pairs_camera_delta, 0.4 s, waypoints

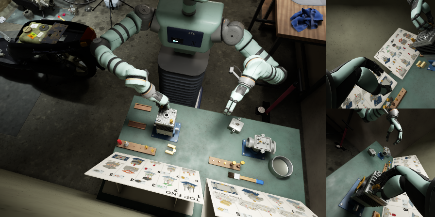R -6 -8 865, 0 45 89, 93 33 -17, 9, tips 13 27 105, 21 49 106, 6 48 105. L 271 5 814, -22 75 63, 46 -49 74, 37, tips 12 -14 105, 17 -64 105, 4 -64 106. Base. Camera 969, -1 -46 -89

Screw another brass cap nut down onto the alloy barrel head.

R: position x=+1 y=+0 z=+0 rotation rx=+0.2 ry=+23.4 rz=+45.0 grip=-9 thumb thumb_x=+1 thumb_y=+12 thumb_z=-4 index index_x=-1 index_y=-6 index_z=-2 middle middle_x=-1 middle_y=-5 middle_z=-2 | L: position x=-1 y=-1 z=+0 rotation rx=+0.0 ry=+0.1 rz=+0.0 grip=-1 thumb thumb_x=+0 thumb_y=+0 thumb_z=+0 index index_x=+0 index_y=+0 index_z=+0 middle middle_x=+0 middle_y=+0 middle_z=+0 | base forward=+0 left=+0 turn_left=+0.0
